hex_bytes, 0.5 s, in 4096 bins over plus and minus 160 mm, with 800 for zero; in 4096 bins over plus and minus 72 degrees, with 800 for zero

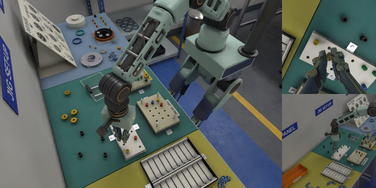R -69 671 347, 0 100 0, -95 0 30, 11. Base. Camera 756, 0 77 64, 100 0 0

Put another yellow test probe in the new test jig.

368628714800800800FFF800800800
